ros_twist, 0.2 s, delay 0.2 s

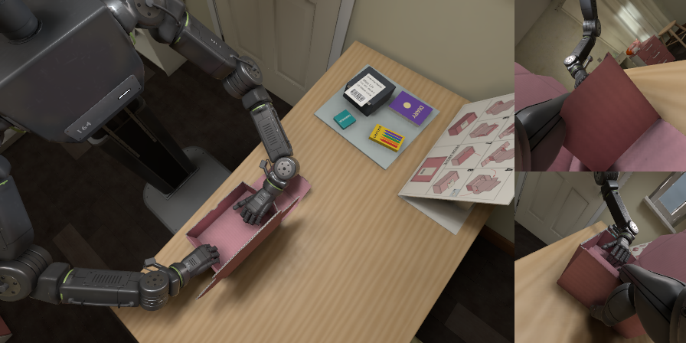R 447 -106 800, 1 17 -99, 9 98 17, 10, tips 12 28 104, 17 50 104, 4 51 104, -11 51 102, -23 53 91. L 463 71 784, 6 -43 -90, 6 90 -43, 0, tips 56 -75 72, 19 -50 98, 4 -48 98, -10 -48 99, -25 -44 85. Base. Camera 656 -3 1669, -30 21 -93, 73 67 -8

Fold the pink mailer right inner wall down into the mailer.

right_twist: {linear: {x: 0.001, y: 0.001, z: 0.002}, angular: {x: 0.00, y: 0.00, z: 0.00}}
right_gripper: {position: 0.000}
right_thumb: {thumb_x: 0.002, thumb_y: 0.015, thumb_z: -0.010}
right_index: {index_x: -0.002, index_y: -0.011, index_z: -0.004}
right_middle: {middle_x: 0.000, middle_y: -0.006, middle_z: 0.000}
right_ring: {ring_x: 0.000, ring_y: 0.000, ring_z: 0.000}
right_little: {little_x: 0.000, little_y: 0.000, little_z: 0.000}
left_twist: {linear: {x: 0.000, y: 0.000, z: 0.000}, angular: {x: 0.00, y: 0.00, z: 0.00}}
left_gripper: {position: 0.000}
left_thumb: {thumb_x: 0.000, thumb_y: 0.000, thumb_z: 0.000}
left_index: {index_x: 0.000, index_y: 0.000, index_z: 0.000}
left_middle: {middle_x: 0.000, middle_y: 0.000, middle_z: 0.000}
left_ring: {ring_x: 0.000, ring_y: 0.000, ring_z: 0.000}
left_little: {little_x: 0.000, little_y: 0.000, little_z: 0.000}
cmd_vel: {linear: {x: 0.000, y: 0.000}, angular: {z: 0.00}}
